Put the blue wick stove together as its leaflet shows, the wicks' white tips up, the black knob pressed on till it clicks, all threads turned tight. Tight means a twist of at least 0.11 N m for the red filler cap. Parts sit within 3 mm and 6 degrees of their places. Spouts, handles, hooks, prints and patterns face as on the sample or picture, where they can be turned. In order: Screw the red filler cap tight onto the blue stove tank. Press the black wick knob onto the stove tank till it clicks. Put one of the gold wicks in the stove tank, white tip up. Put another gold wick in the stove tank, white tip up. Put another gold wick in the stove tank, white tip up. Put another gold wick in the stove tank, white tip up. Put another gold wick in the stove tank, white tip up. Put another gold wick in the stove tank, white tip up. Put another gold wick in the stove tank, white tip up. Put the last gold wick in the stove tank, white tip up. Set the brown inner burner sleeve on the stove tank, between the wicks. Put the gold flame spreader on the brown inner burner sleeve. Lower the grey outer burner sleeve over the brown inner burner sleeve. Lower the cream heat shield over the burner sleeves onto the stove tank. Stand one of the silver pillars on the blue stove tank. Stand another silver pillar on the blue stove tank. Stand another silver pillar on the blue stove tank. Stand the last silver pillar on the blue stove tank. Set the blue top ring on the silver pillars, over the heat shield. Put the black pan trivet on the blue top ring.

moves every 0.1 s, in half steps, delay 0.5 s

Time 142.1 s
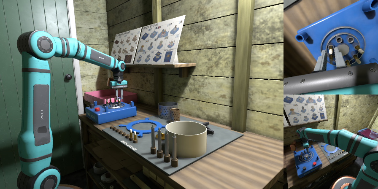C510 R456563567499600503409500458021

R531518368497500499500
R531522368
R531524368
R531524368
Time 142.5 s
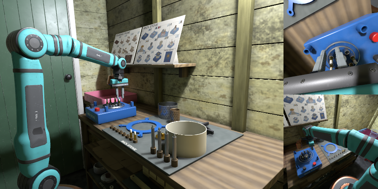C510 R460561549499600503409500458025

R529524369
R530526370497500499500
R530526370
R532524369
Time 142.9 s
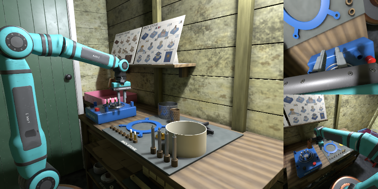C510 R465564527499600502409500458025

R531522368
R531520368496500498500
R531518368
R531516368
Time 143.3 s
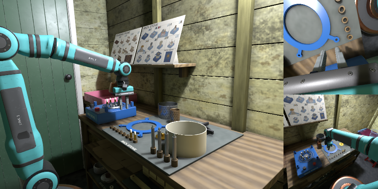C510 R469568507499600502409500458025

R530518375
R527518389
R520520416
R511518444
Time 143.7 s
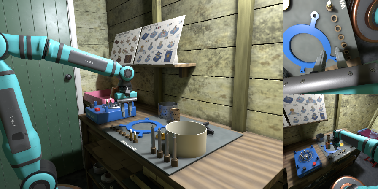C510 R475573482500600501409500458025

R506514471
hold
hold
hold
